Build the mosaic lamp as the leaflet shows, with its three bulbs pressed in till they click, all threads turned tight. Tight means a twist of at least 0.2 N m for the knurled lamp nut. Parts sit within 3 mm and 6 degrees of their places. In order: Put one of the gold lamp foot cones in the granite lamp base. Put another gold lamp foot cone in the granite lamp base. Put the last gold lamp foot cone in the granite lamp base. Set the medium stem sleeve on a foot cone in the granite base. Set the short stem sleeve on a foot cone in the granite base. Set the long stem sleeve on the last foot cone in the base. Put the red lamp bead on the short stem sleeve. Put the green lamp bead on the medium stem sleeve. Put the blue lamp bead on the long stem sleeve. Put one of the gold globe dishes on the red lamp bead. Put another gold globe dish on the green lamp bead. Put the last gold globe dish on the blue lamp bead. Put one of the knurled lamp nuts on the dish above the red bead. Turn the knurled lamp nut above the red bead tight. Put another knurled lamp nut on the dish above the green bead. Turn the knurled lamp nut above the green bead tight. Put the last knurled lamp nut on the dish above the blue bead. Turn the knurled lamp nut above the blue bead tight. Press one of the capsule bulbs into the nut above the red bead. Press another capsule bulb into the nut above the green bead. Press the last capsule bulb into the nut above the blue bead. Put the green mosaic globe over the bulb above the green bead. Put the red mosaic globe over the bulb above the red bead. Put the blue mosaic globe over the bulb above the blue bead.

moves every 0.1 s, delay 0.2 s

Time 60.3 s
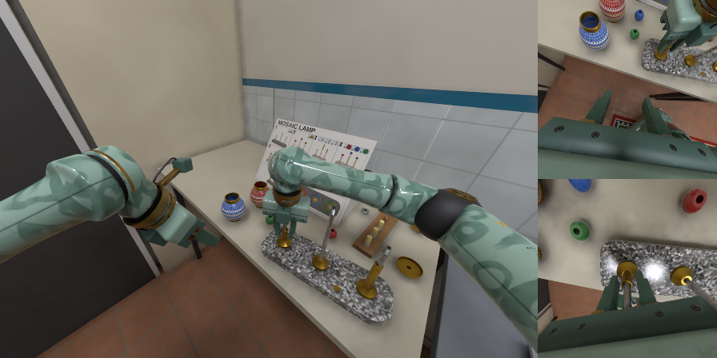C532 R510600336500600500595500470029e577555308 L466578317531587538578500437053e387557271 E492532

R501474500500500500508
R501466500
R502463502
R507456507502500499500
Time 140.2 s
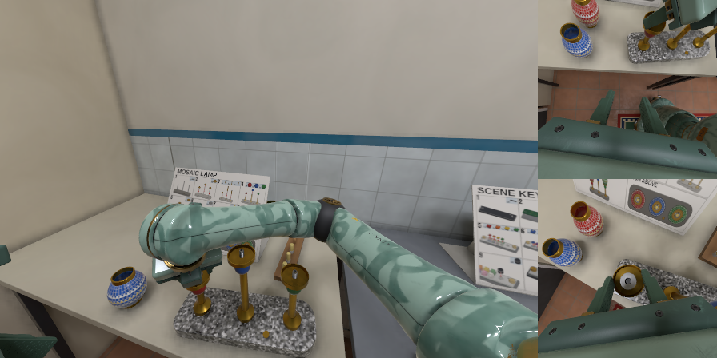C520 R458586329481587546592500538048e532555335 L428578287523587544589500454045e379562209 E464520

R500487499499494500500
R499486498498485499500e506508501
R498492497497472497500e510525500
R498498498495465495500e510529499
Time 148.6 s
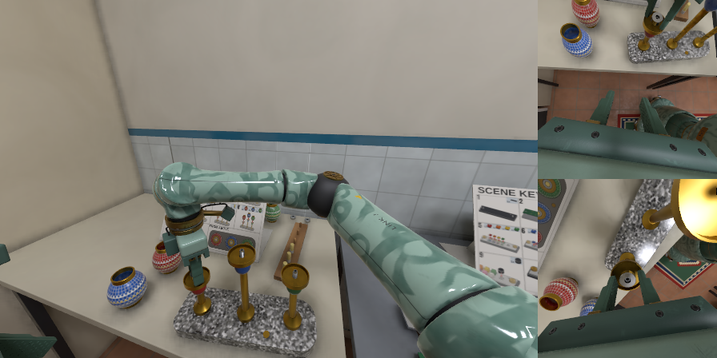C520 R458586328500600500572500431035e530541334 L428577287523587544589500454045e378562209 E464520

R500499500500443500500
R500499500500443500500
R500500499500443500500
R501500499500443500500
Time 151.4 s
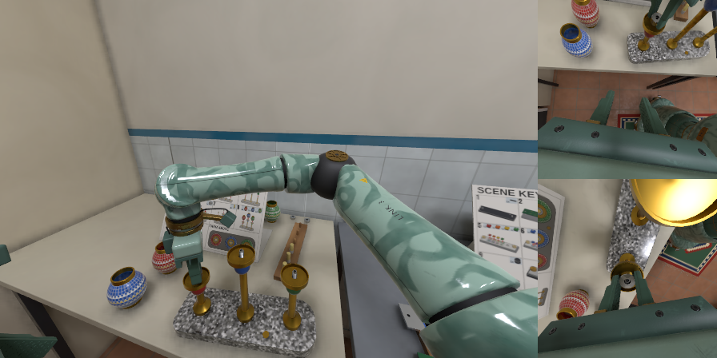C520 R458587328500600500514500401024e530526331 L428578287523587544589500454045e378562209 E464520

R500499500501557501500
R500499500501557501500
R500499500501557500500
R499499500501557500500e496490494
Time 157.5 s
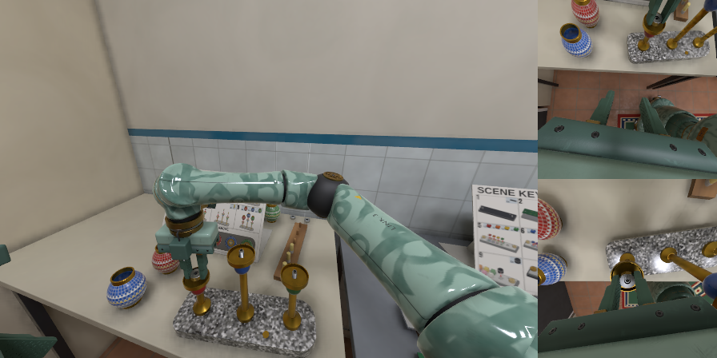C520 R458586328500600500596500473024e530536334 L428578287523587544589500454045e378562209 E464520

R499499499501557500500
R499499499500557500500
R499499499500557501500
R499499499501557500500
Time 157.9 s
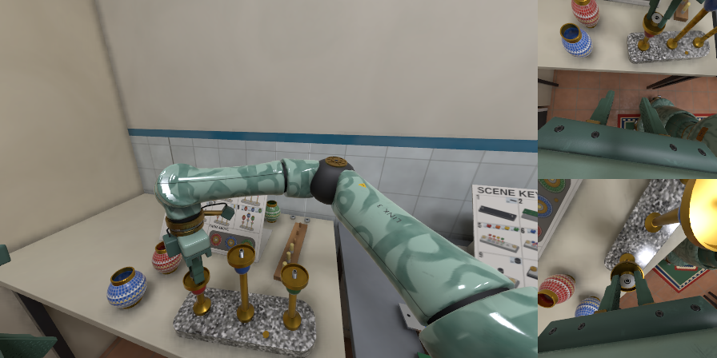C520 R458587328500600500544500410024e530528332 L428578287523587544589500454045e378562209 E464520

R499499499501557500500
R499499500501557501500
R499499500501557501500
R499499500501557500500
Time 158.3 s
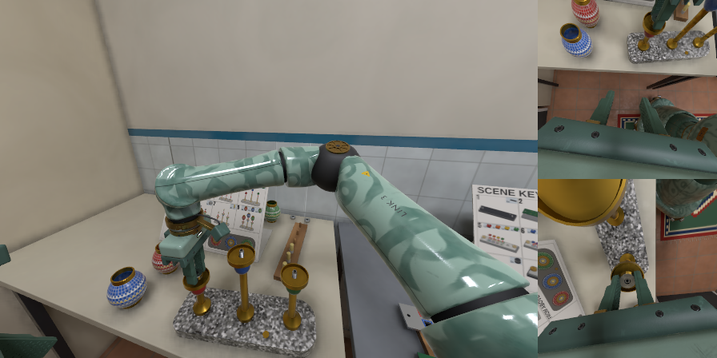C520 R458587328500600500462500407024e530520329 L428578287523587544589500454045e378562209 E464520

R499499500501557500500e496486492
R499499500501557500500e499495497
R499499500501557500500e498499499
R499499500501557500500e497496497
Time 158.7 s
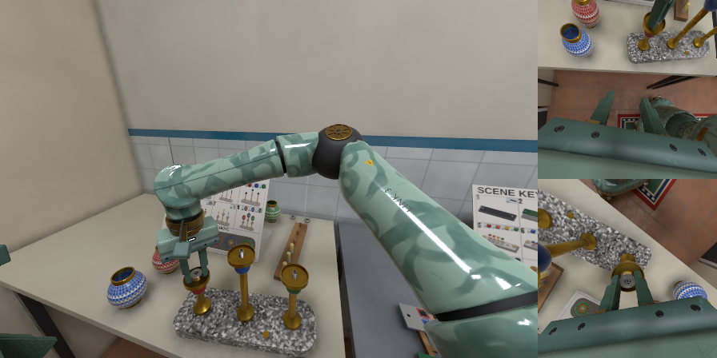C520 R458587328500600500406500467024e529515326 L428578287523587544589500454045e378562209 E464520

R499499500501557500500
R499499500501557500500
R500499500501553500500
R500499500501533500500
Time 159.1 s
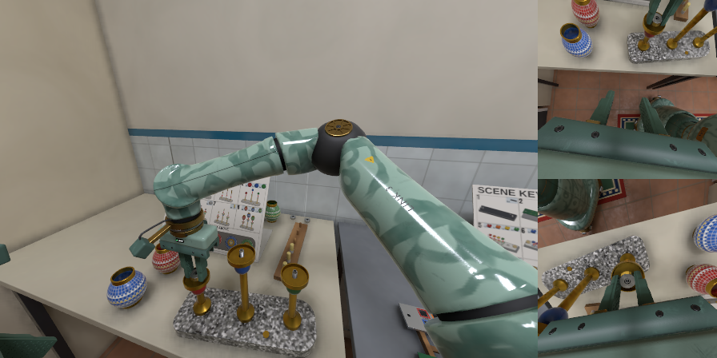C520 R458586327500600499413500549024e527511323 L428577287523587544589500454045e378562209 E464520

R500499500501513500500
hold
hold
R500499500500499500511
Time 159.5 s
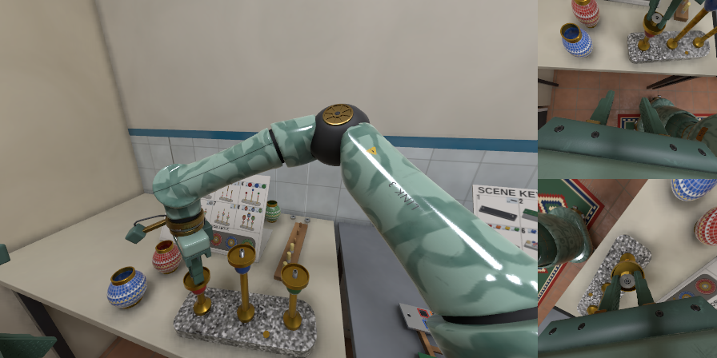C520 R458587327500600500439500580024e526508321 L428577287523587544589500454045e378562209 E464520

hold
hold
hold
hold
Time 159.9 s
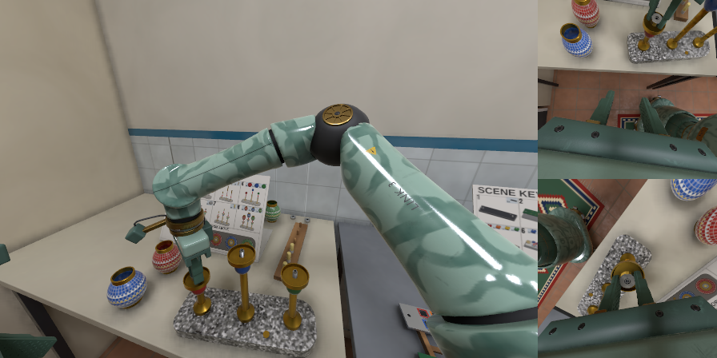C520 R458587327500600500439500579024e527508321 L428577287523587544589500454045e378562209 E464520

hold
R500499499501496500500
R500499499500477500500
R500499499500455500500
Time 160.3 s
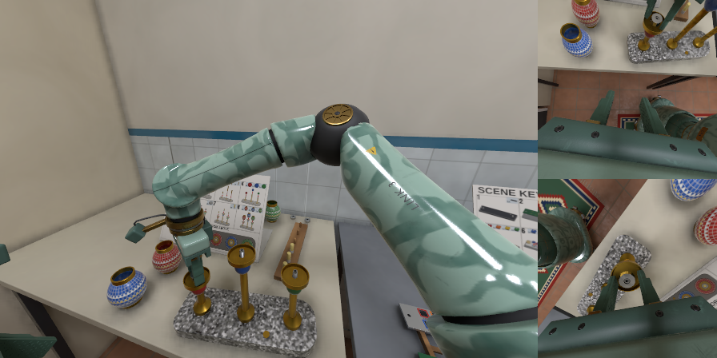C520 R458586328500600500437500578035e527508321 L428577287523587544589500454045e378562209 E464520

R501499500500445500500
R501499500500443500500
R501500500500443500500
R500500499500443500500
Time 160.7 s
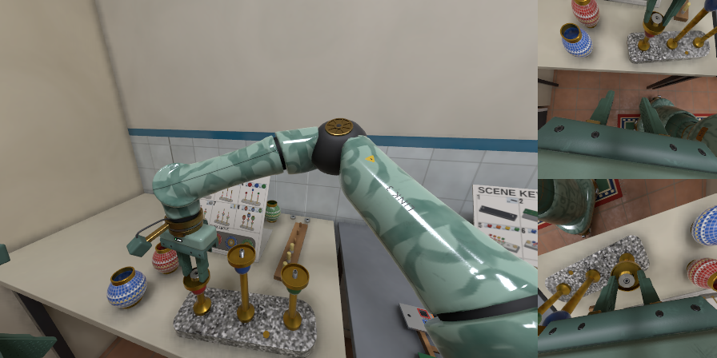C520 R458586327500600500401500516035e529516326 L428577287523587544589500454045e378562209 E464520

R500500499500443499500
R501500500500443499500
R501500500500444500500
R500499500500444500500
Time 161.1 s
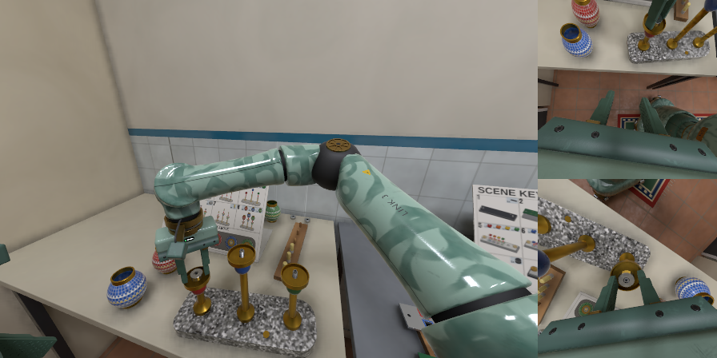C520 R458586328500600500423500436035e530524330 L428577287523587544589500454045e379562209 E464520

R500499499500443500500
R500500499500443499500
R501500499500443499500
R500500499500443500500
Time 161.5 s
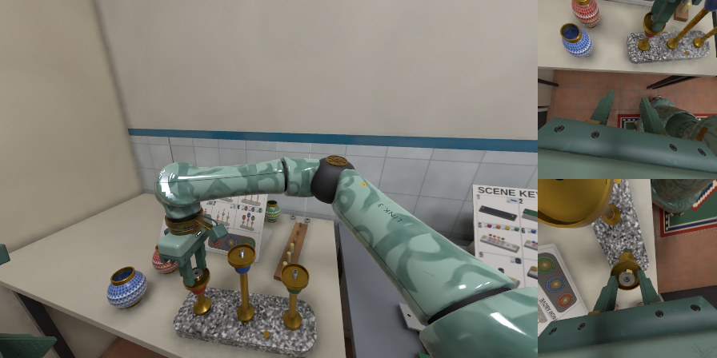C520 R458586328500600500497500400035e531533333 L428577287523587544589500454045e378562209 E464520

R500500500500443500500
R501500500500443500500
R501500499500444500500
R501500499500444500500
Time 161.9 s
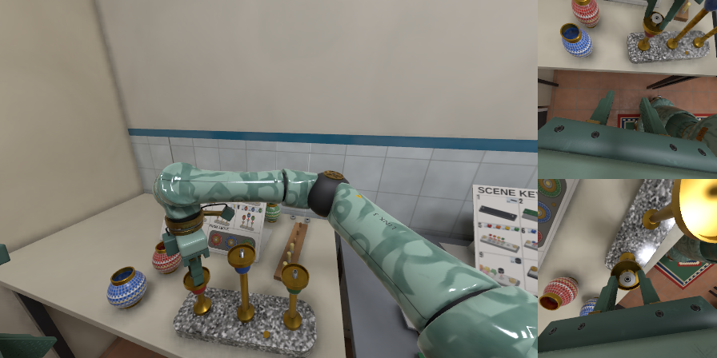C520 R458586328500600500573500431035e530541334 L428577287523587544589500454045e378562209 E464520

R500499499500443500500
R500499500500442499500
R500500499501443499500
R501500499500444500500
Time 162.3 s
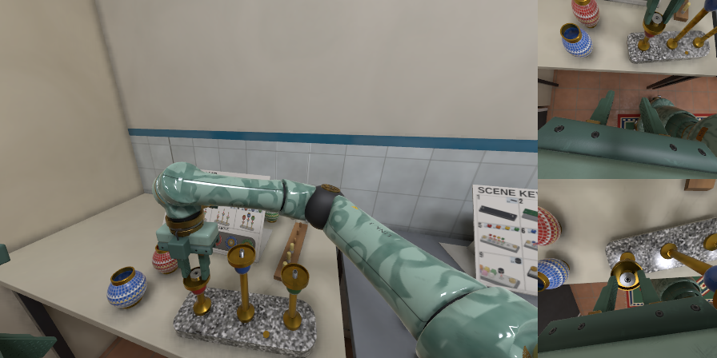C520 R458586328500600500600500509035e529548334 L428577287523587544589500454045e378562209 E464520

R501500500500443500500
R500500500500443500500e498508499
R500500499500443500500e500501500
R501499500500447500465e501500500
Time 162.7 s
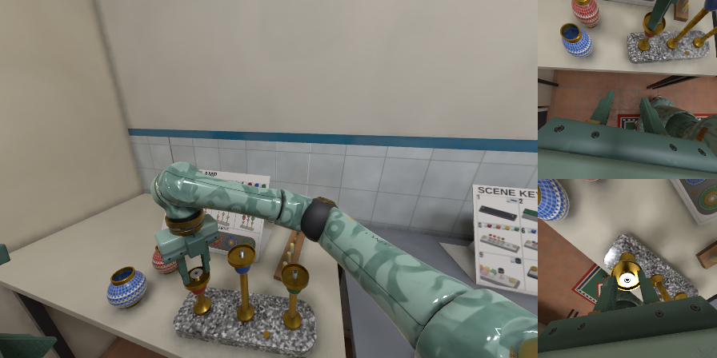C520 R458586328500600500559500580035e527554333 L428577287523587544589500454045e378562209 E464520

R501499500500466500500
hold
hold
R500500499500504500500
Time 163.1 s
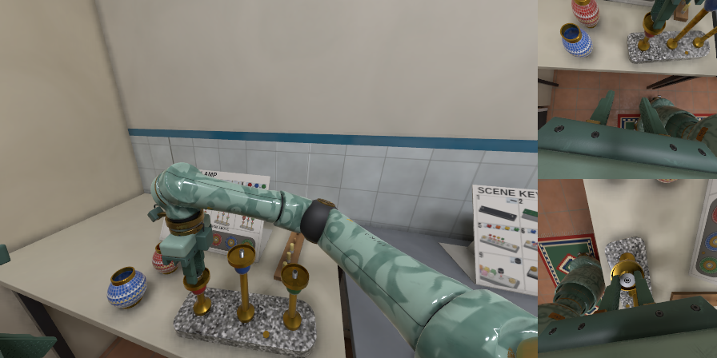C520 R458586328500600500512500599024e527555334 L428578287523587544589500454045e378562209 E464520

R500500499500524500500
R500500499500545500500
R500500499500555500500
R500500499500556500500
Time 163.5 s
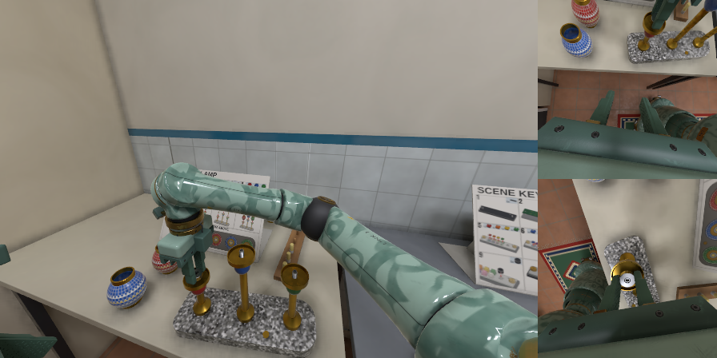C520 R458586328500600500545500589024e528551334 L428578287523587544589500454045e378562209 E464520

R500500499500557500500
R500500499500557500500
R500500499500557500500
R500500499500557500500
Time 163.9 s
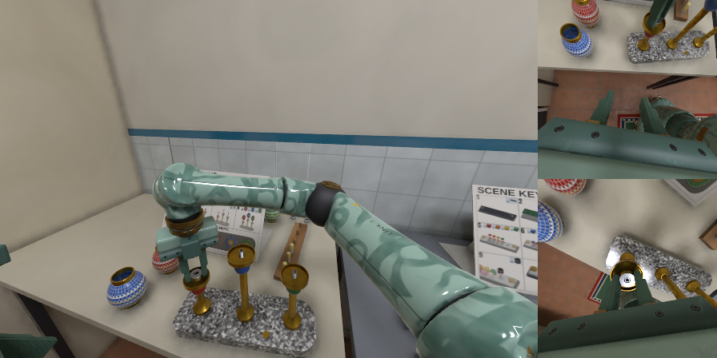C520 R458586328500600500597500526024e530542334 L428578287523587544589500454045e378562209 E464520

R500499499501557500500
R499499499501557500500
R499499499500557500500
R499499499500557500500
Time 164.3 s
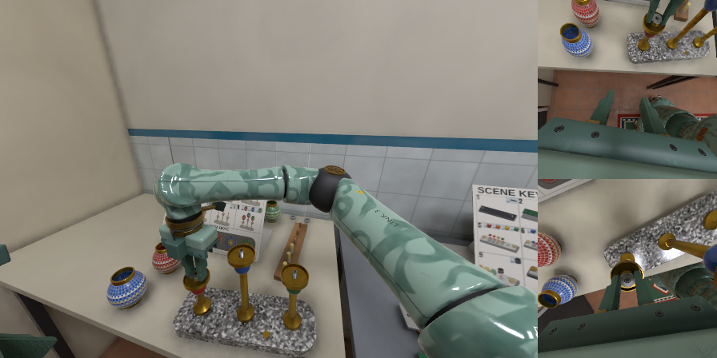C520 R458586328500600500584500445024e531534333 L428578287523587544589500454045e378562209 E464520

R499500499500557500500
R499500499500557500500
R499500499500557500500
R499500499501557500500
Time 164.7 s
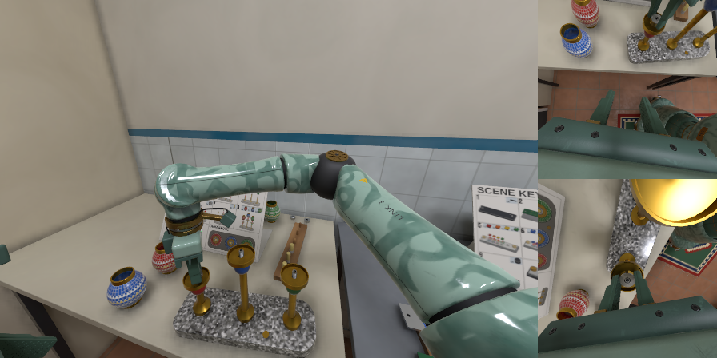C520 R458586328500600500514500401024e530526331 L428578287523587544589500454045e378562209 E464520

R499500499501557500500
R499500499501557500500
R499499500501557501500
R499499500501556501500e498487493
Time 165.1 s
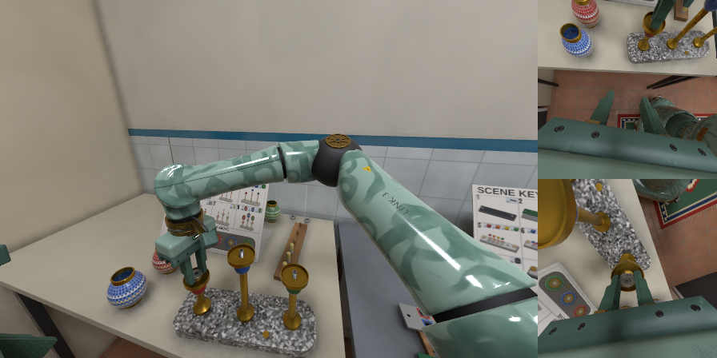C520 R458586328500600500435500424024e529518328 L428578287523587544589500454045e378562209 E464520

R499499500501557500500e499495497
R499499500500557500500e498501500
R499499500501557500500e501502501
R499499499501556500500
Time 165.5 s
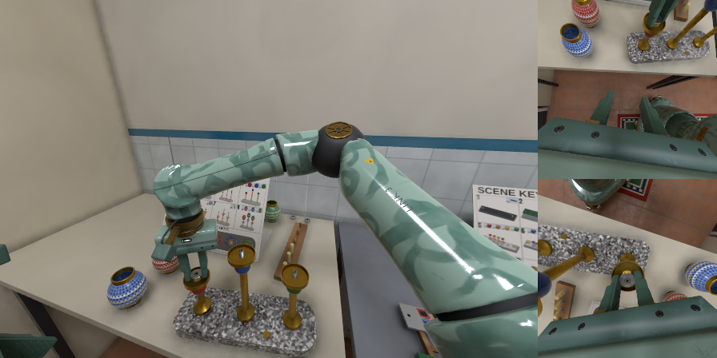C520 R458586328500600500400500498024e529515326 L428577287523587544589500454045e378562209 E464520

R499499499501556500500
R499499499501553500500
R499499500501534500500
hold
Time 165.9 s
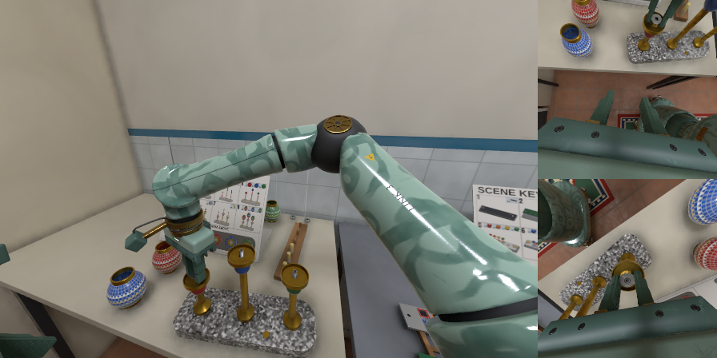C520 R458586328500600500431500572024e527510323 L428577287523587544589500454045e378562209 E464520

R499499499500502501500
hold
hold
R499499499500499500511
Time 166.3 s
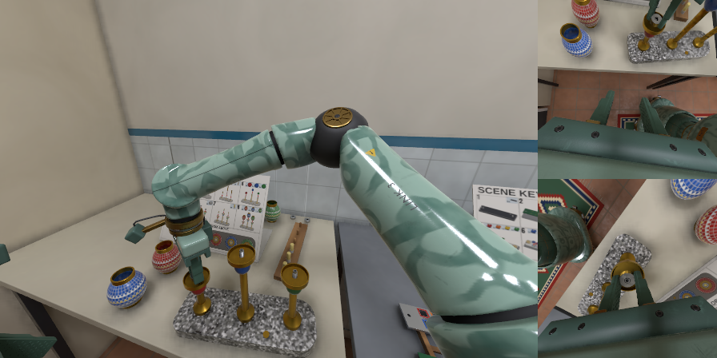C520 R458586327500600500440500580024e527509322 L428577287523587544589500454045e378562209 E464520

hold
hold
hold
R501499500500496501500
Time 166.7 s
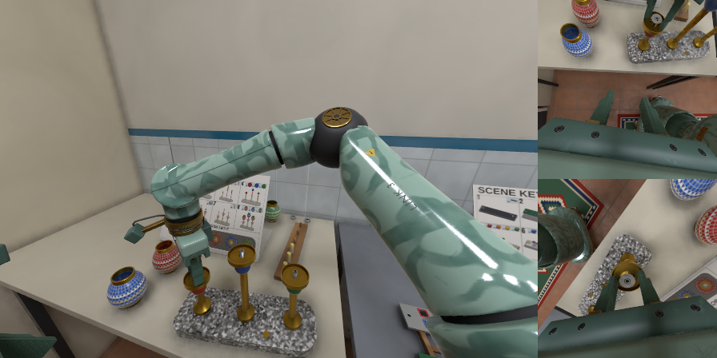C520 R458586327500600500439500579035e527509322 L428577287523587544589500454045e379562209 E464520

R501499500500477500500
R501499500500457500500
R501499500500447500500
R500499500500445500500
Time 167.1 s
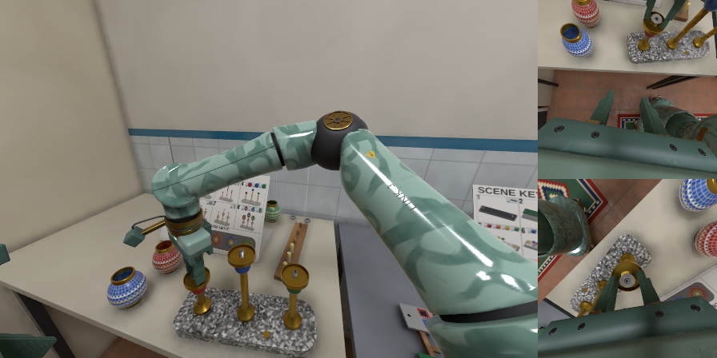C520 R458586327500600500417500556035e528513324 L428577287523587544589500454045e378562209 E464520

R500500500500445500500
R500500500500445500500
R501500499500445500500
R501500499500445500500
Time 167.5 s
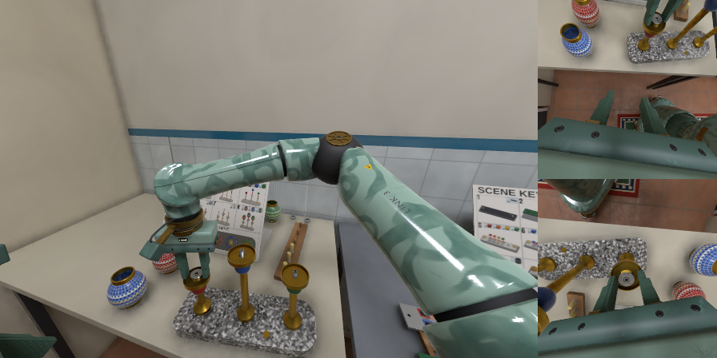C520 R458586328500600500402500478035e530521329 L428577287523587544589500454045e378562209 E464520

R500500499500445499500
R500500500500445499500
R500499500500446500500
R501499500500445500500
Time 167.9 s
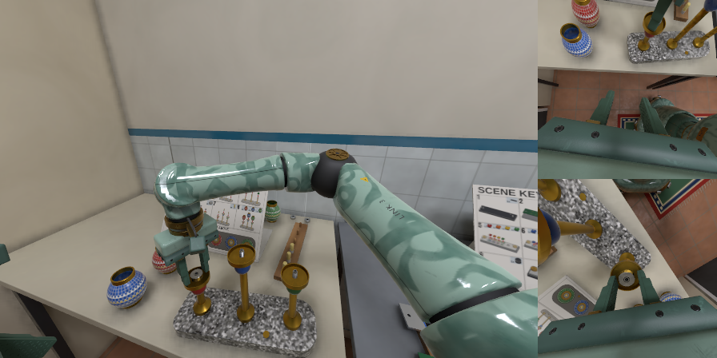C520 R458586328500600500450500414035e531529332 L428577287523587544589500454045e379562209 E464520

R501500499500445500500
R500500499500445499500
R500500499500445499500
R500500499500445500500
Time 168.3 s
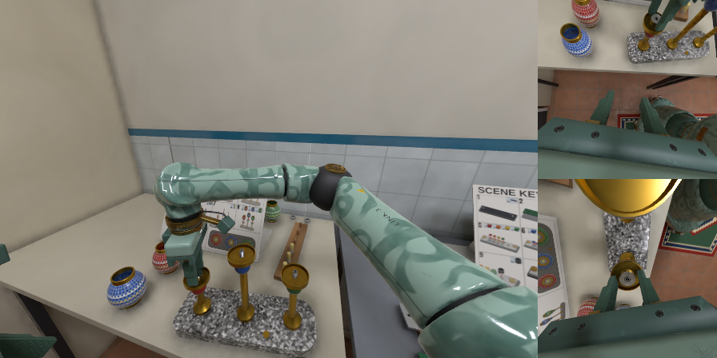C520 R458586328500600500528500404035e531537334 L428577287523587544589500454045e378562209 E464520

R501500499500446500500
R501499500500446500500
R500499499500445500500
R500500499500445500500e495522499
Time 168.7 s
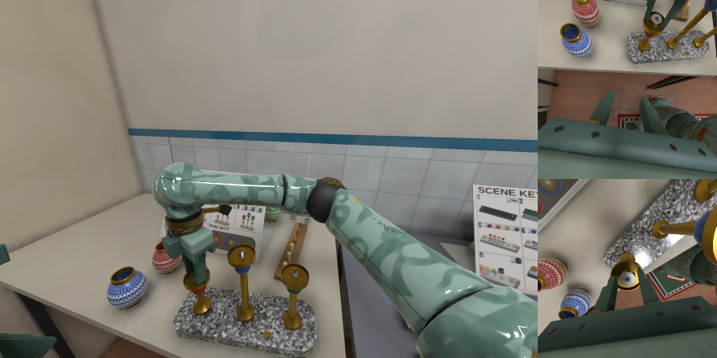C520 R458586328500600500589500454035e530544334 L428577287523587544589500454045e378562209 E464520

R500500499500445500500
R501500500500449500465
R501500500500468500500
R500500499500488500500
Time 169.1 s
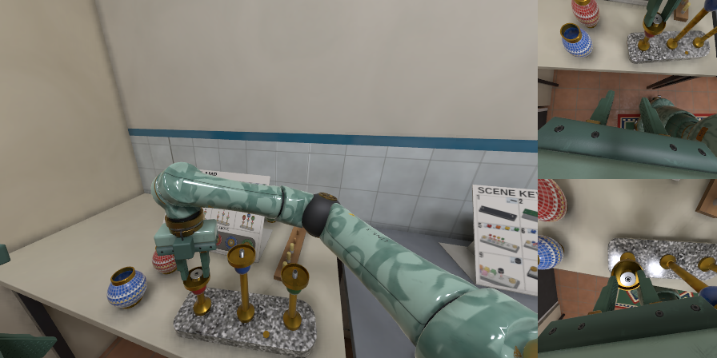C520 R458586328500600500595500532026e528553334 L428578287523587544589500454045e378562209 E464520

hold
R500500499501504500500
R500500499501524500500
R500500499500544500500
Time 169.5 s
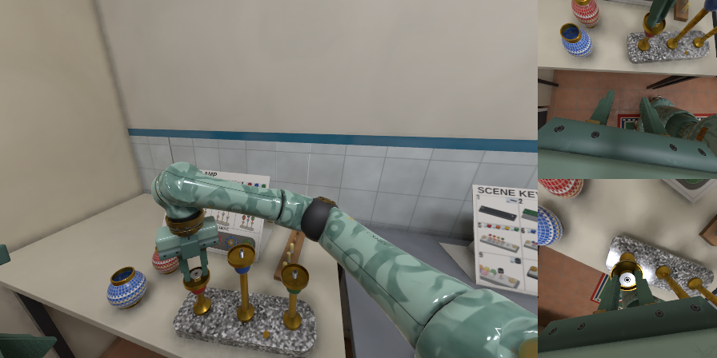C520 R458586328500600500591500540026e528553334 L428578287523587544589500454045e378562209 E464520

R500500499500553500500e503484501
R500500499500555500500
R500500499500556500500
R499500499500556500500
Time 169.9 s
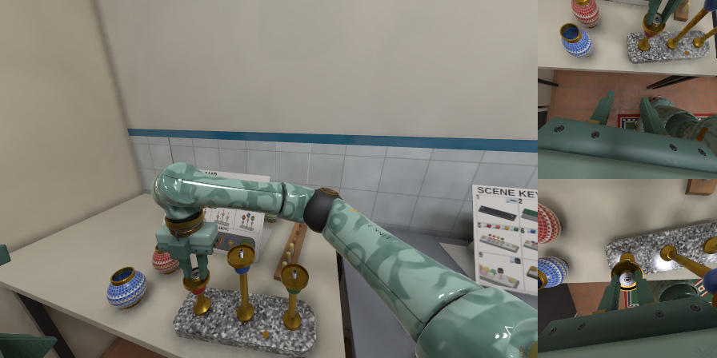C520 R458586328500600500592500461026e529547334 L428578287523587544589500454045e378562209 E464520

R499500499500556501500
R499500499500556501500
R499500499500555500500
R499500500500555500500
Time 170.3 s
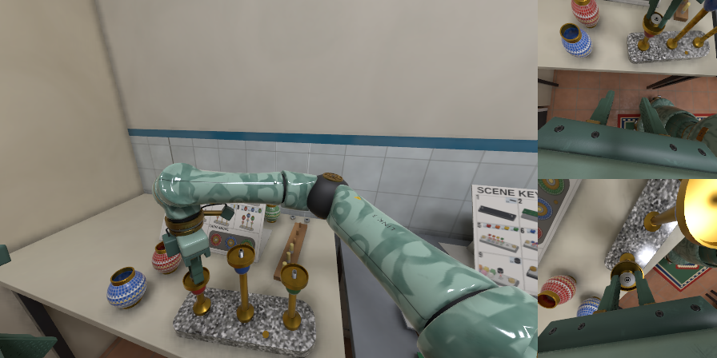C520 R458586328500600500543500410026e530538334 L428578287523587544589500454045e378562209 E464520

R499500500500555501500
R499500500501556501500
R499500500501556500500
R499500500500556500500
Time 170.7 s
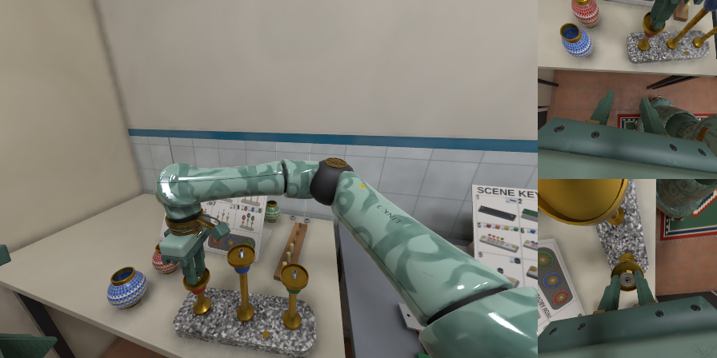C520 R458586328500600500463500407026e531530332 L428578287523587544589500454045e378562209 E464520

R499500500500555500500
R499500500501555500500
R499500500501556500500
R499500500501552500500
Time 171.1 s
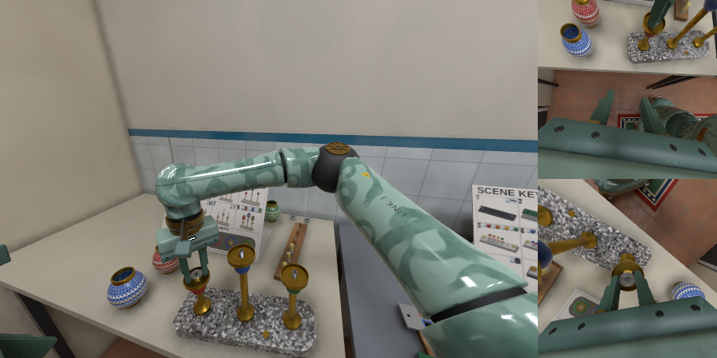C520 R458586328500600500407500464026e530522330 L428578287523587544589500454045e378562209 E464520

R499500500501532500500
R499500500500512500500
hold
hold
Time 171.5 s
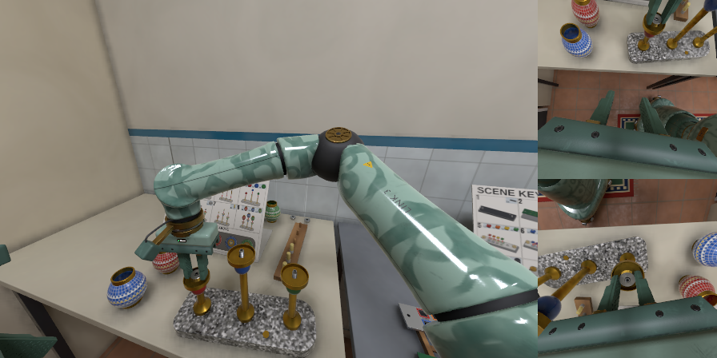C520 R458586328500600500401500513026e529517327 L428578287523587544589500454045e378562209 E464520

R499500500501512500500
R499500500501523500500
R499500500500518500500
hold
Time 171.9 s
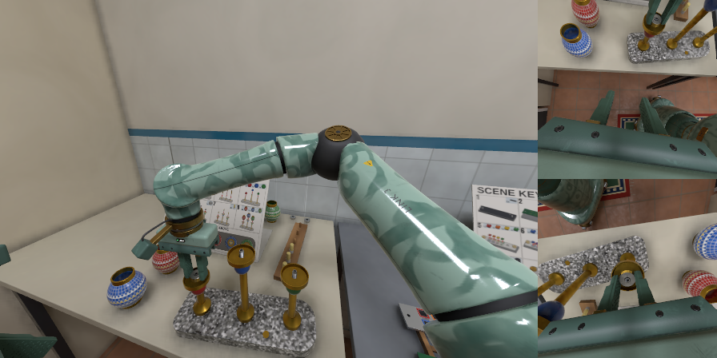C520 R458586328500600500404500529026e528515326 L428578287523587544589500454045e378562209 E464520

R499500499500501501500
hold
hold
R499500500500512500500
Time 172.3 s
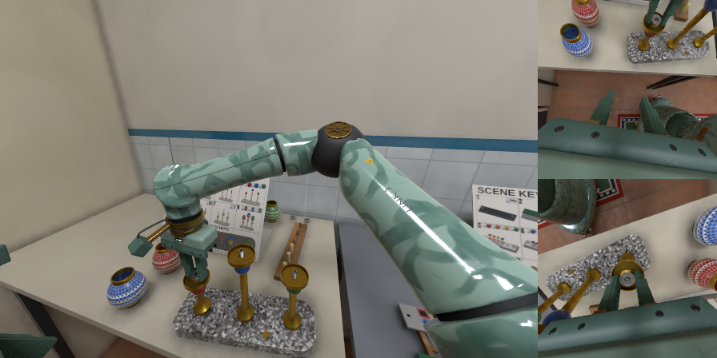C520 R458586328500600500407500536025e529515326 L428578287523587544589500454045e378562209 E464520

R499500500500522500500
R499499499500517500500
hold
hold
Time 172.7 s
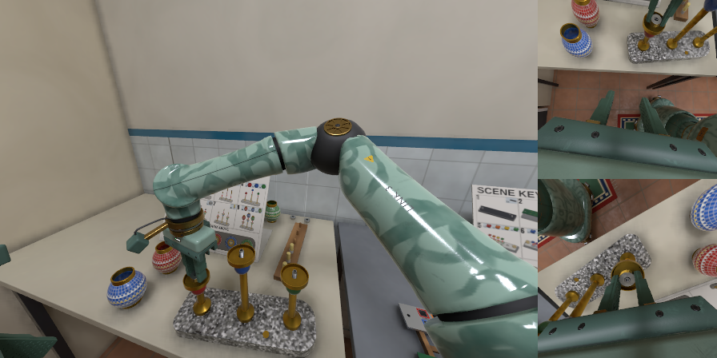C520 R458587328500600500416501555024e528513325 L428578287523587544589500454045e378562209 E464520

hold
R499499500501512501500
R499499500501523501500
R499499500500518500500
